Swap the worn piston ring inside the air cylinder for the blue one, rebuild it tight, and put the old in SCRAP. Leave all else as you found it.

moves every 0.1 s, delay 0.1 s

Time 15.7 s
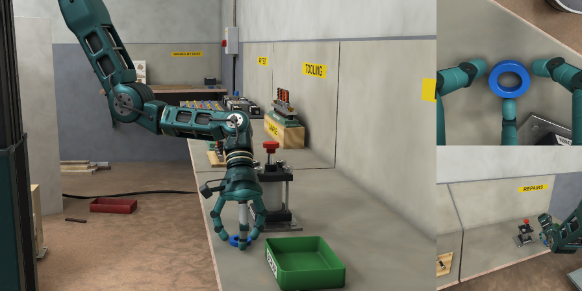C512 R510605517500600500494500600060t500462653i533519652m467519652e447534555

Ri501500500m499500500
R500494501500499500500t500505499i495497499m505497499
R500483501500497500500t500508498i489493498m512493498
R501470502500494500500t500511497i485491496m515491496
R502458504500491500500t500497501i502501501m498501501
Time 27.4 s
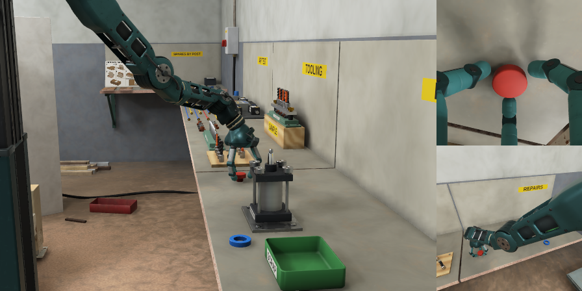C512 R517601648500600500400500507049t500467653i528516653m471516653e453521606

R504469484499515501500
R507468473500518500500
R511470464500519500500
R512474457499518501500
R513476454499517501500
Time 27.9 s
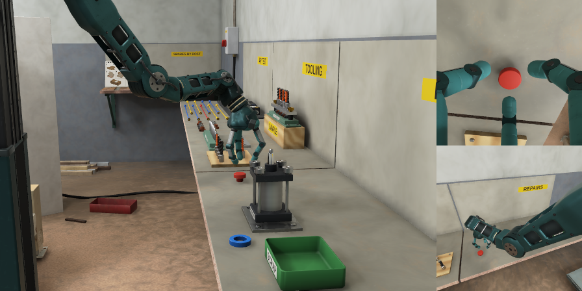C512 R521584635500600500407500536049t500467653i528516653m471516653e452526598

R513478453500517500500
R513479453500518500500
R514479453499519500500
R514478453499519500500
R514478453499518500500
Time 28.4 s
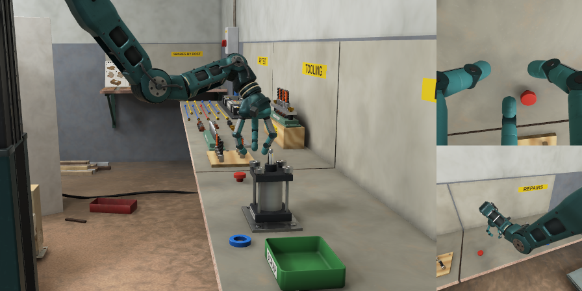C512 R527573609500600500424500565049t500467653i528516653m471516653e457527589

R513479453499518500500
R513479453499519501500
R513479454500519501500
R514478454500518500500
R514480454499518500500
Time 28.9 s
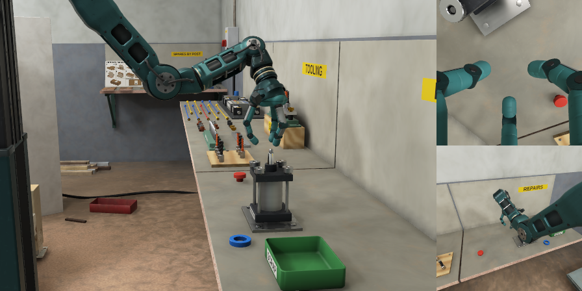C512 R534561584500600501450499587049t500467653i528516653m471516653e465523581

R512485458499517500500
R510492465499516500500
R506501477499513500500
R502507490500509500500
R501506498
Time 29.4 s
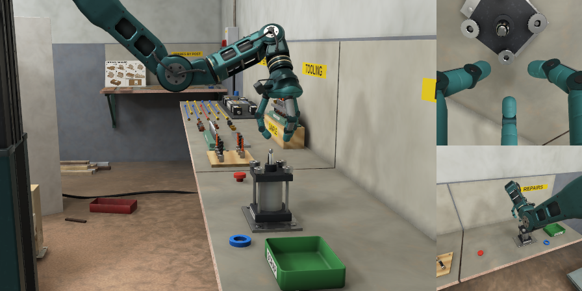C512 R539557566500600500477500597049t500467653i528516653m471516653e472518575

hold
hold
hold
Rt500503500i496498500m503498500
Rt500506500i494497500m508496500
Rm505497500
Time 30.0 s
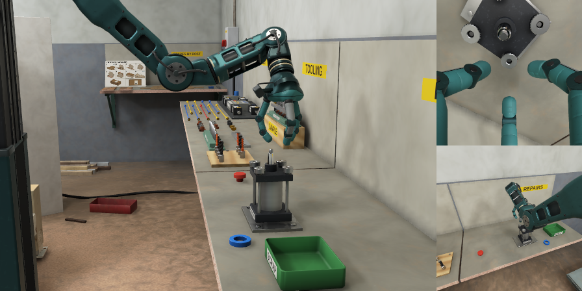C512 R539558565500600500478500598046t500469653i527516653m473516653e472518575

Rt500506500i494497500m505497500
Rt500505500i495497500m504498500
Rt500509497i488493495m512493495
Rt500502500i498499500m502499500
Ri501500500
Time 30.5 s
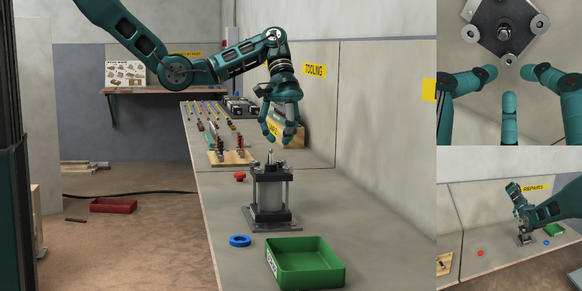C512 R539558565500600500478500598023t500479651i516509651m483510651e472518575

Rm496502502
hold
hold
R500510500t500499500i502501500m498501500
R500521500
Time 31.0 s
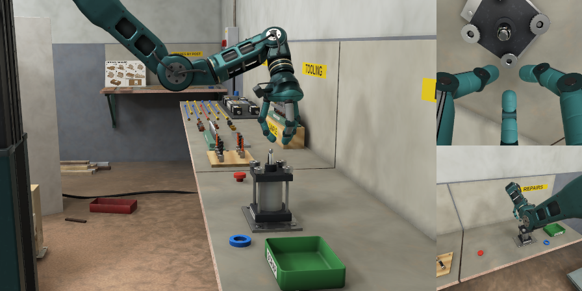C512 R539558565500600500478500598028t500478653i519511652m481511652e472518575

R499526500500501500500t500499500
R500525500
R500522500
R500518500
R500510500
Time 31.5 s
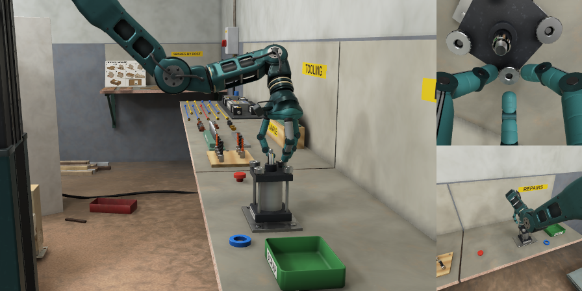C512 R539571566500600500479500598031t500476653i521512652m479512652e470520575

R499504500
hold
hold
hold
hold
R499500509
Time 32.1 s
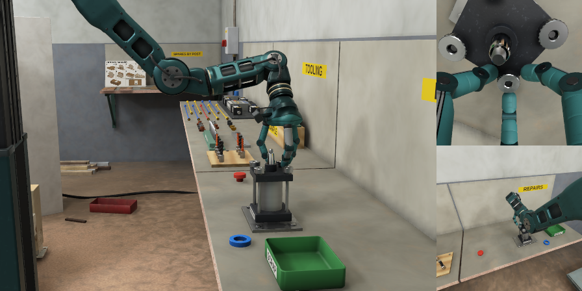C512 R538573566500600500479500598031t500476653i521512652m479512652e470520574

R498500516
R505499516
R514500512t500506498
R518501504t500509497
R515501494t500510497
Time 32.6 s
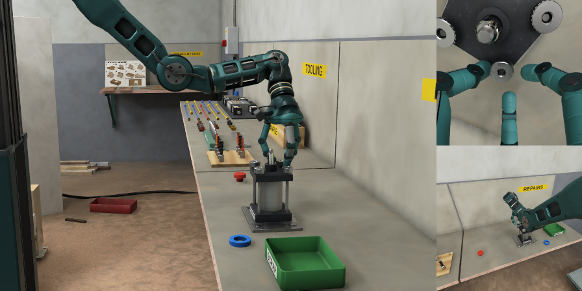C512 R542572570500600500479500598034t500472654i521512652m479512652e474515577

R505500485t500503499
R496499480t500499500
R492500476t500498501
R492500471i496498499
R490500479i490494497
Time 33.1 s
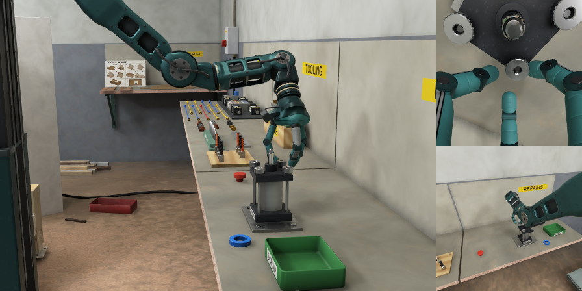C512 R542573564499600500479500598038t500477652i529517655m479512652e473517573

R487500493i489494497
R485501505i496498499
R484501512t500497501i500500501
R486501515i502501500
R487501516t500499500i502501500m506496498
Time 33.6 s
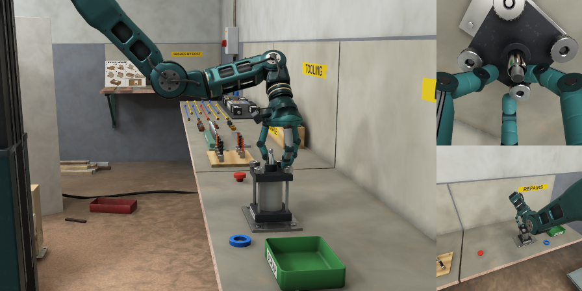C512 R537572562501600500479500598035t500476653i519511652m473516654e467523573

R490500517m509495498
R494500516m508495498
R506500511m503498499
R517501506m499500500
R524500507t500502499
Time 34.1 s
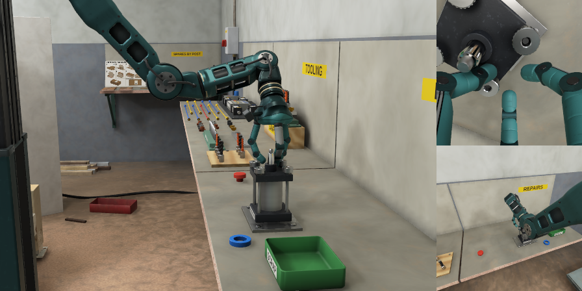C512 R534573569499600499480500598032t500473653i521512652m481511652e468521576

R528499510
R524501505t500511497
R516501495t500511497
R504499485t500503499
R494498479t500499500
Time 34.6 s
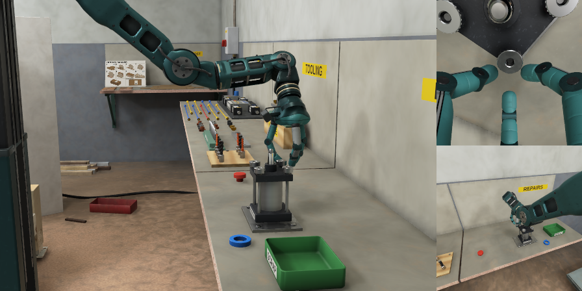C512 R545573569499600500479500598029t500479652i521512652m480512652e476514576

R491499476t500497501
R493500471t500498501i496498499
R492500480i491495498
R488501494i490494497
R484501506i496498499
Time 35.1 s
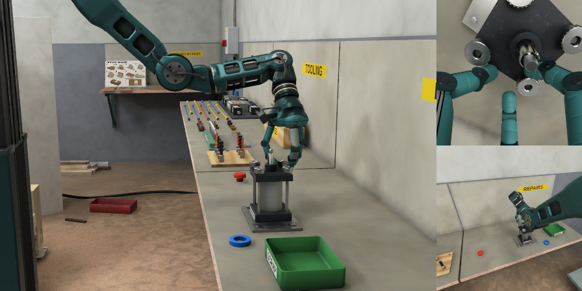C512 R540572559500600500479500598030t500478652i521512653m480512652e470520572

R483501512i499500500
R486501515i502501501
R487501516
R489501516m508495498
R494500516m508496498
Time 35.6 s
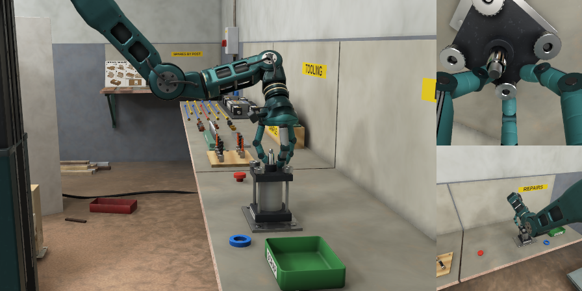C512 R534572566500600500479500598033t500476652i520512653m476514653e465524575

R506500512m503498499
R517500507m499500500
R524500507
R528499510t500505499
R524501505t500510497
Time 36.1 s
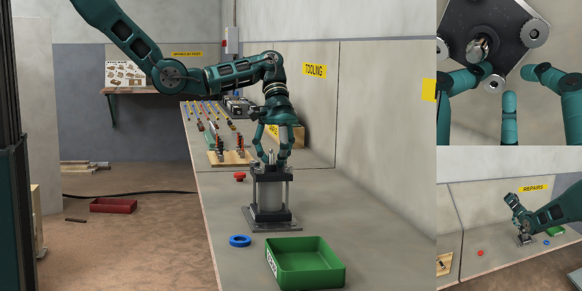C512 R539572569500600500480500598036t500468655i520512653m480512652e472517577

R517501495t500511497
R504499485t500504499
R495498481t500499500
R493500485
R496500486
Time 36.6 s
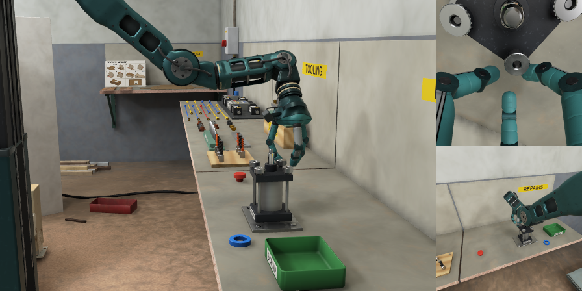C512 R543572567500600500479499598034t500477652i525515654m479512652e474516575

Ri493496498
Ri491495497
Ri489494496
R503500500i487493495
R502500494i486492495
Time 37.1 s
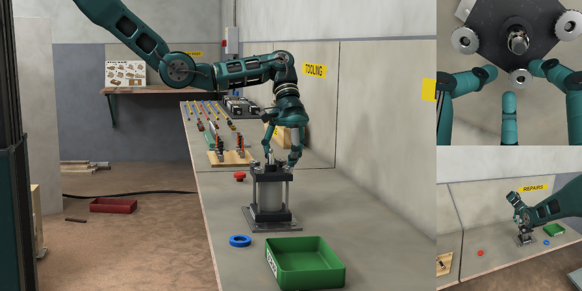C512 R542573564499600500479500598037t500476652i528516654m479512652e474516574

R502500484i485491495
R497500483i484491494
R490500492i484491494
R485500503i488493495
R484500509i500500501
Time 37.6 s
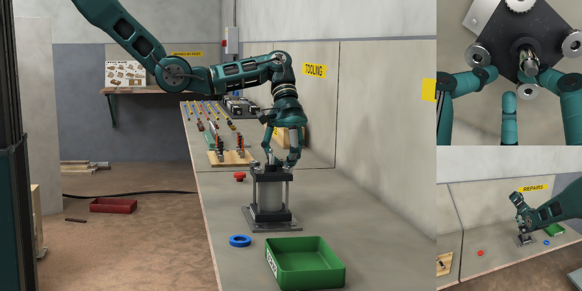C512 R539572560500600500479500598025t500477652i513508649m479512652e469521572

R486500512t500499501i507504504
R487501515i509505504m505497499
R489501516m508495497
R491500517m509495497
R501500514
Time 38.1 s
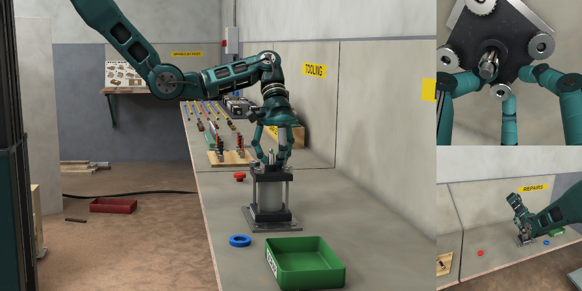C512 R534572567500600500479500598031t500476653i519511652m479512652e465524575

R513500508m501500500
R522500506m499501501
R528500509t500503499m498501501
R527500507t500508497
R520501499t500511496
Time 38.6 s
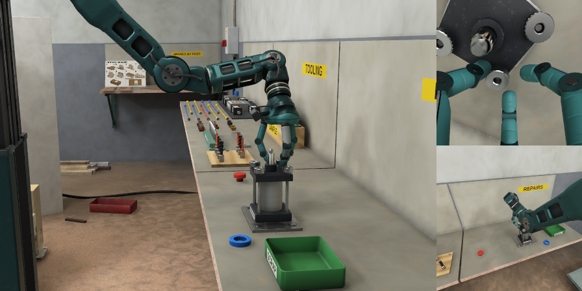C512 R541572570500600500480500598035t500469655i520512652m480511652e473516577

R509500489
R497498482t500501500
R492498477t500498501
R492500471
R493500474
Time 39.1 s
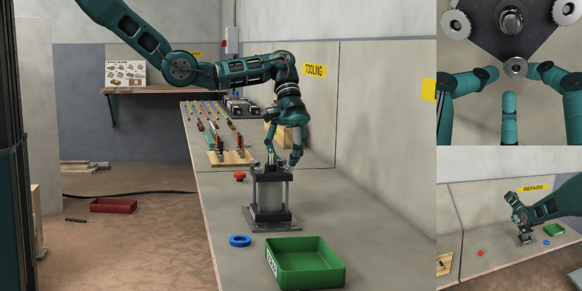C512 R542572565499600500479500598036t500477652i528516655m480512652e473517573

R490500488i491495497
R485502502i494497498
R483502511i499499500
R485500514
R486501515
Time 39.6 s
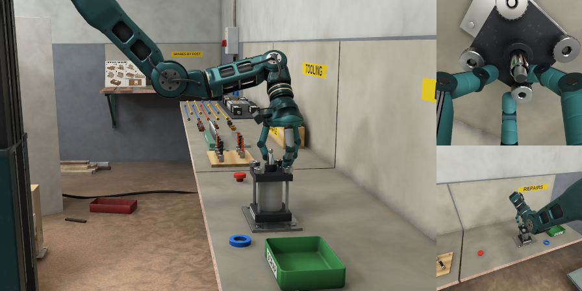C512 R537572562501600500479500598034t500476652i520511652m474515654e467523573

R489501515m508496498
R491501517m509495497
R501500514
R513500508m501500500
R522500507m498501501
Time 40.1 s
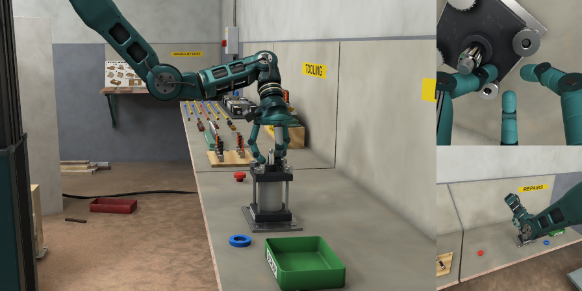C512 R534573569499600500479500598030t500475653i520512653m481511652e467522576

R527499509t500503499
R526500507t500509498
R520501499t500512497
R509500489
R498498482t500501500
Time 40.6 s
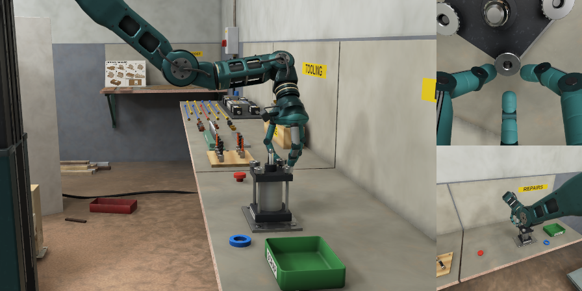C512 R545573569499600500479500598030t500478652i520512653m479512653e476514576

R493499483t500498501
hold
R499500489i495497498
Rt500499500i492496497
Ri490494497
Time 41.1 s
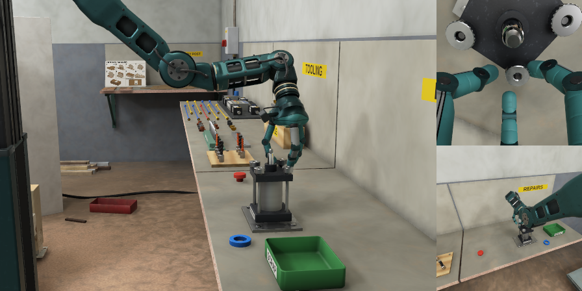C512 R542572565499600500479500598036t500477653i528516655m479512653e474516574

Ri488493496
R503500497i486492495
R502500489i485491495
R499500482i484491494
R493500487i483490494
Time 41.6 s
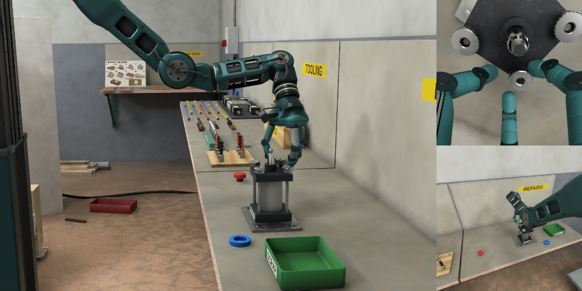C512 R541573562499600500479500598035t500476653i526515654m479512653e473517572

R487500499i487493494
R483501507i497499499
R484500511i506504503
R487500513i509505504m503498499
R490501514m508496497
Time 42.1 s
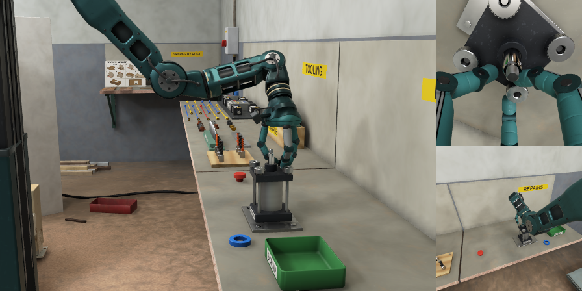C512 R536572563501600500479500598032t500476653i515509650m473516655e466523573

R492501515m509495497
R496500515i502501501m507496498
R507500511m502499500
R516500504m499501501
R517498495
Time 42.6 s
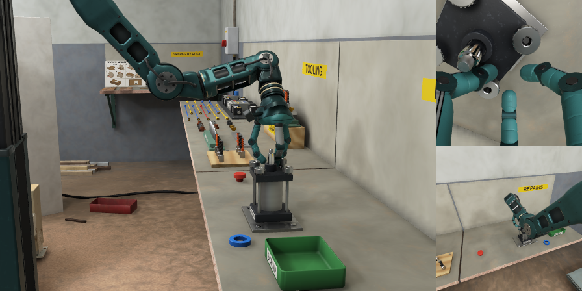C512 R534573569499600499480500598032t500473654i521512652m482511652e468521576

R513498489t500506498
R506500491t500507498
Rt500503499
Rt500501500
Rt500499500
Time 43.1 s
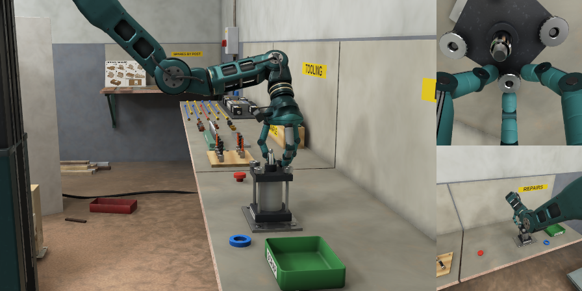C512 R539572566500600500479500598030t500477652i521512653m480512653e470520575

hold
Rt500500501i499500500m501500500
R501500500t500504500i495497500m505497500
Rt500505500
Rt500506500i495497500m505497500
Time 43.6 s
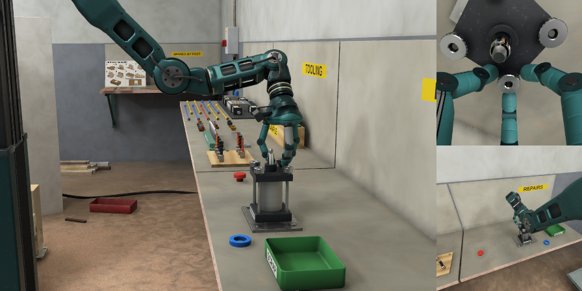C512 R539572566500600500479500598026t500479653i519511653m482510653e470520575

Rt500501500i499499500m501499500
Rt500504498i494496497m506496497
Rt500508495i489493493m512493493
Rt500511494i486492491m515491491
Ri487492493m514492492
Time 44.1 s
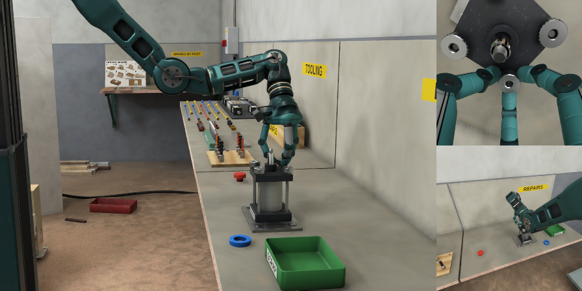C512 R539572565500600500479500598021t500481652i516509652m484509652e470520574

Rt500510496
hold
hold
R500493500
R499487501500499500500
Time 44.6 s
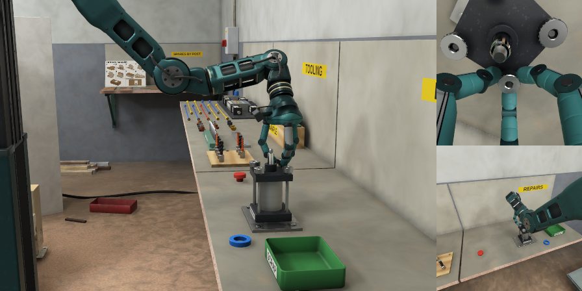C512 R539572565500600500479500598020t500481652i516509652m485509652e470520574

R497484502500495500500
R493487505500490500500
R483497512500486500500
R473510519500484500500
R467520523500483500500
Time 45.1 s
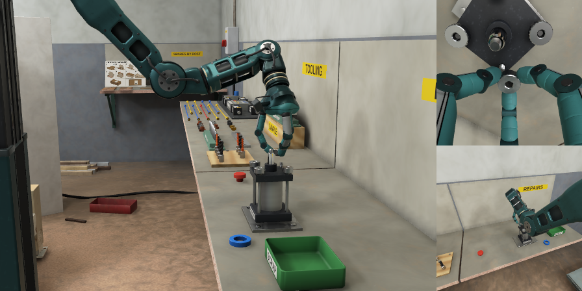C512 R534567569500600500463500593020t500481652i516509652m485509652e462526576

R466524524500482500500
R466527524500482500500
R466529523500482500500
R469531521500482501500
R473532518500482501500
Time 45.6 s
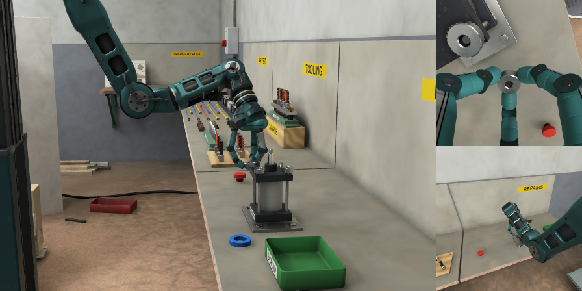C512 R516581582500600499435501576020t500481652i516509652m485509652e441537577

R479533515501483500500
R483535512501483500500
R488534508500484500500
R493531504500485500500
R498523501501490500500
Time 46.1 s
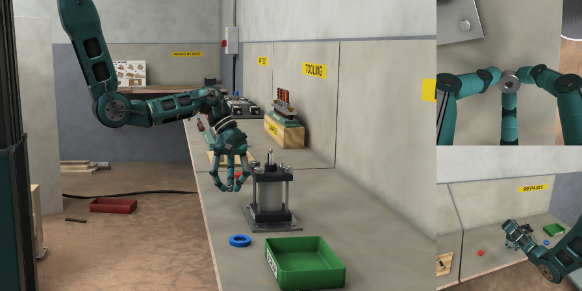C512 R506599589500600499415500552020t500481652i516509652m485509652e430541574

R499516500501495500500
R500508500
hold
hold
Rt500508496i491494495m510494495
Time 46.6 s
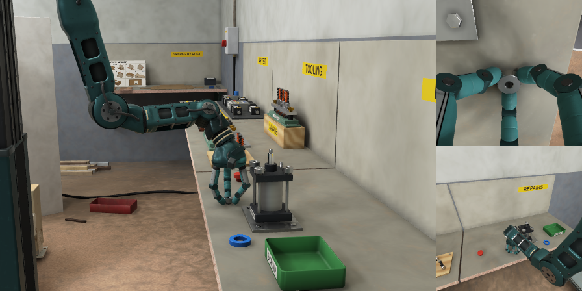C512 R506605589500600500411500546020t500481652i516509652m485509652e429541574

Rt500503499i497498499m503498499
R500500500t500499500i501500500m499500500
hold
Rt500498500i501501500m499501500
Rt500498500i502501500m498501500
Rt500497500
Rt500498500
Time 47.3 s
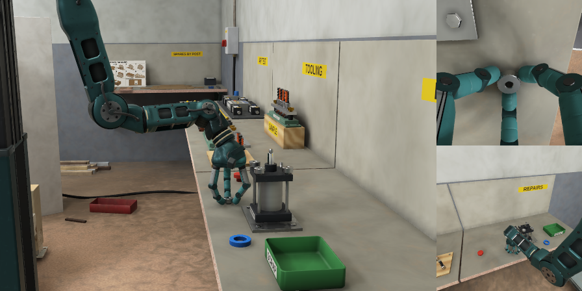C512 R506605589500600500411500546027t500478652i519511652m482510652e429541574

Ri501501500m498501500
Ri501501500m498501500
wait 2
R500497500
R500489500500502500500
R500479500500506500500
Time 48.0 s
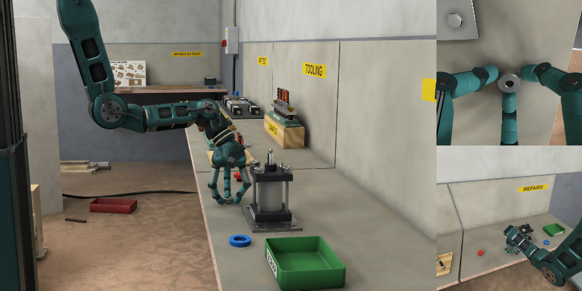C512 R506603589500600500412500547030t500477652i520512652m480512652e429541574

R501467499500511500500
R502458498500515500500
R503457497500518500500
R504460495500518500500
R505465493500518501500
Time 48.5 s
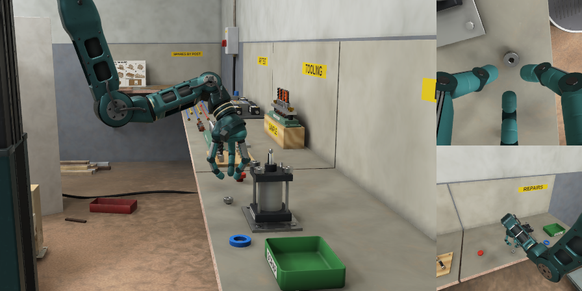C512 R507583588501600500427500569030t500477652i520512652m480512652e434540576

R507468490499518501500
R508473488499518501500
R509477487500518500500
R510481484500518500500
R512485481500519500500
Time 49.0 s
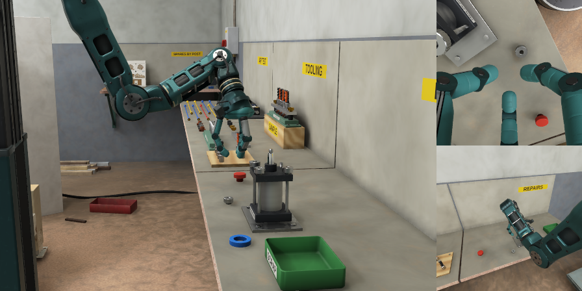C512 R511568581500600500455500589030t500477652i520512652m480512652e445536578

R515489477500518501500
R517492474499518501500
R518497473499518500500
R516502476500518500500
R512509481500518500500
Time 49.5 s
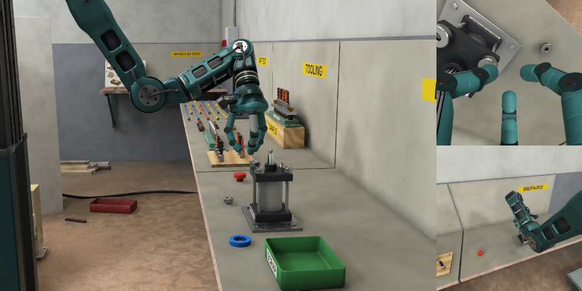C512 R520566568500600500487500599030t500477652i520512652m480512652e456530575

R508514487499517500500
R504516494499513500500
R501514498500508499500
R500508500500504499500
hold
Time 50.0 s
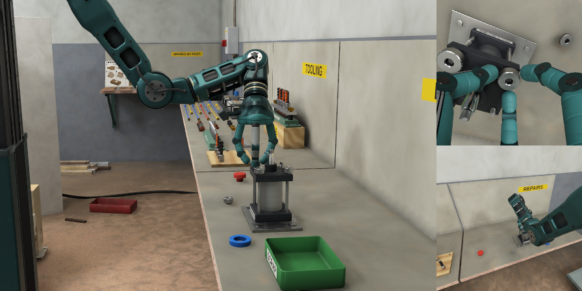C512 R522572564500600500508500600030t500477652i520512652m480512652e459528573

R500500500
hold
R500500502
R501500509
R503500516
R510500514
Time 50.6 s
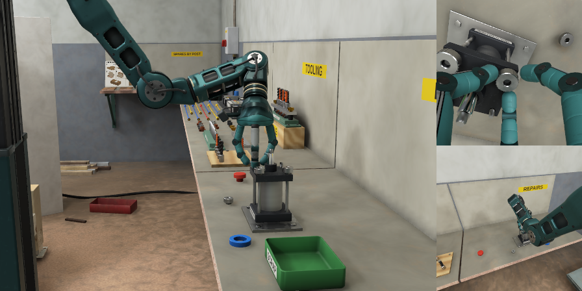C512 R522572566500600499508501600033t500473653i520512652m480512652e460528575

R516501507
R512501498t500510498
R504501489t500510497
R498500484
R496499482t500499500
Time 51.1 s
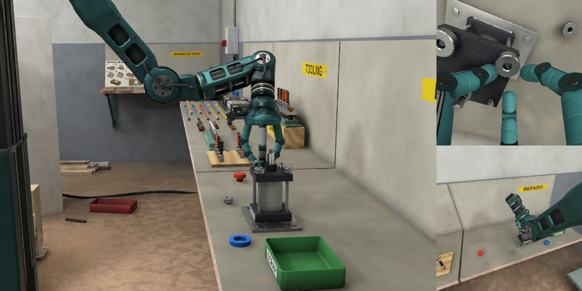C512 R526573565500600500508500600029t500479652i521512652m480512652e463526574

R492499482
R489500481
R487501485i491495497
R485501492i491495497
R487500506i496498499
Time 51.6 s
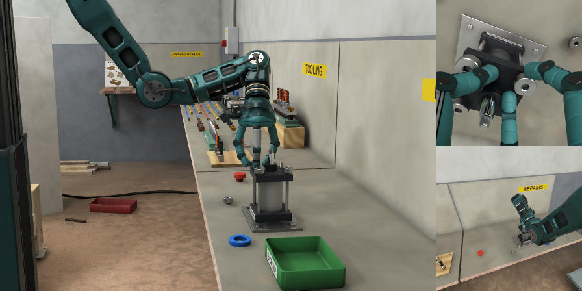C512 R521572558500600500508500600031t500477652i521512652m480512652e457530571

R490500517500500499500i500500501
R488501523499499496500i502501501
R484501524498499493500
R490500522499499494500m510494497
R503500516m510494497
